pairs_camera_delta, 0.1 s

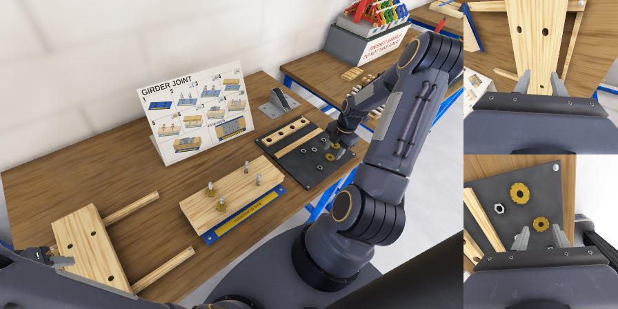R 401 -12 977, -3 65 76, 51 66 -54, 49. L -425 282 612, 24 33 91, -77 63 -2, 42. Base. Camera 760, 3 -65 -76

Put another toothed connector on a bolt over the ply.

R: position x=+0 y=+8 z=+10 | L: position x=+0 y=+0 z=+0 grip=-1
